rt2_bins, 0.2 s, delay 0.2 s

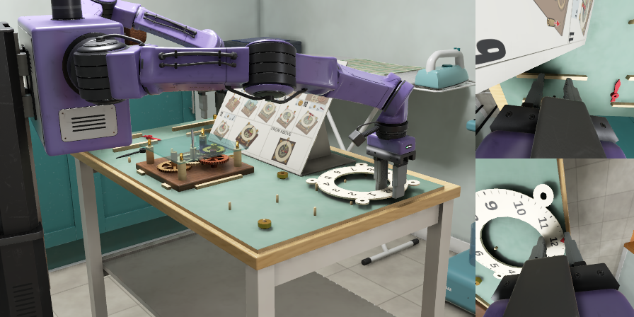R 652 -311 32, 4 1 -100, 20 -98 0, 37. L 508 389 73, 0 0 -100, -100 -6 0, 41. Base. Camera -139 -1334 501, 37 88 -30, 92 -40 -2

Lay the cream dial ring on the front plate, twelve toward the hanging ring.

0 128 128 148 129 129 145 180 128 128 128 128 128 128 144 128 128 128
